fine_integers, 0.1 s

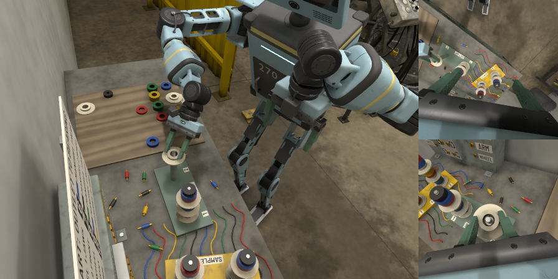R 611 -27 986, 62 19 -76, 29 -96 0, 42. L 507 268 1259, 0 0 -100, 0 100 0, 110. Base. Camera 1015 463 1755, -51 -44 -74, -72 69 9
61132,-2684,98649,-28196,-4177,-10419,4237,50663,26811,125889,13,31401,-26,11000,0,0,0

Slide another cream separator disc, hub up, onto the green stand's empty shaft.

61132,-2685,95148,-28180,-4176,-10428,3239,50634,26810,125923,13,31400,-27,11000,-1,8,-1
